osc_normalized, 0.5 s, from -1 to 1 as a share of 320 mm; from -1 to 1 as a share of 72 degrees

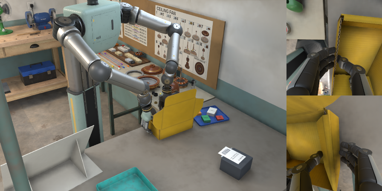R 484 -2 834, 10 23 -97, -36 -90 -25, 42, tips 0 -40 145, 23 25 147, 0 20 147, -23 25 147. L 469 162 857, 0 -2 -100, 93 -37 1, 0, tips 0 11 144, 23 -4 146, 0 -4 146, -23 -4 145. Base. Camera 1297 -1147 1834, -53 69 -48, 79 61 0

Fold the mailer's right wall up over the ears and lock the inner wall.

[-0.006, -0.017, -0.005, -0.017, 0.005, -0.001, 0.92, 0.000, 0.077, -0.018, 0.000, -0.052, -0.011, 0.000, -0.049, -0.015, 0.000, -0.056, -0.013, 0.000, 0.000, 0.000, 0.000, 0.000, 0.000, 1.00, 0.000, 0.000, 0.000, 0.000, 0.000, 0.000, 0.000, 0.000, 0.000, 0.000, 0.000, 0.000, 0.000, 0.000, 0.000]
